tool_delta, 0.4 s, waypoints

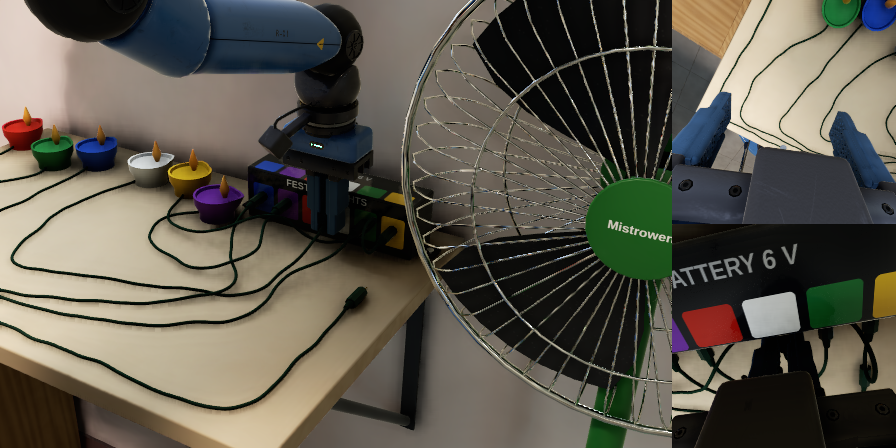R -1 462 892, 2 100 3, 87 0 -49, 12. L -491 276 1045, 0 100 0, 100 0 -8, 94. Base. Camera 505, 1 46 89, 100 -2 0

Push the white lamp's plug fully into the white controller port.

R511500498500502500488 L502501501500500500500 B500500500
